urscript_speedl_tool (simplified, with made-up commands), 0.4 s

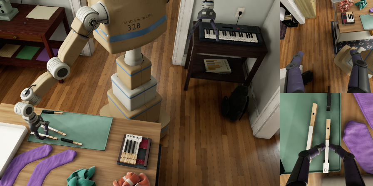R -535 1126 656, 15 99 -3, -24 0 -97, 7, tips 0 -10 146, 0 14 147. L 349 719 1022, -7 82 -57, -98 5 18, 126, tips 0 75 146, 0 -74 147. Base. Camera 1149, 0 76 65, 100 0 0

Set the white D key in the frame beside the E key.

right: speedl(in_tool([0.002, 0.001, -0.004, 0.00, 0.00, 0.00]), a=5)
right: rq_move(255)
right: set_thumb([0.000, 0.055, -0.032])
right: set_index([0.000, -0.078, -0.051])
left: speedl(in_tool([0.000, 0.000, 0.000, 0.00, 0.00, 0.00]), a=5)
left: rq_move(0)
left: set_thumb([0.000, 0.000, 0.000])
left: set_index([0.000, 0.000, 0.000])
set_base([0.000, 0.000, 0.000])
